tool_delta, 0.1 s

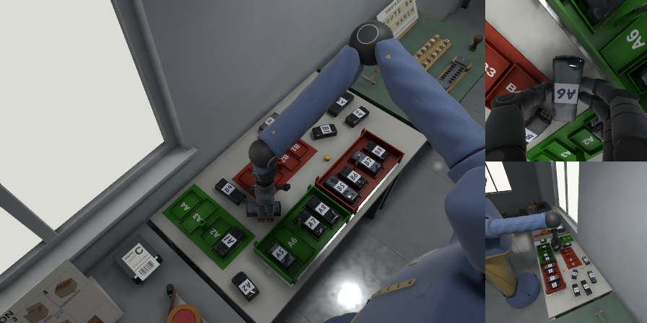R 8 1354 657, 0 100 0, 0 0 -100, 48, tips 0 -35 176, 15 35 178, -15 35 178. Base. Camera 1402, -5 84 54, 100 6 0

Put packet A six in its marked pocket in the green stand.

R507508453498500506485t500510498i500492498m500492498 B500500500
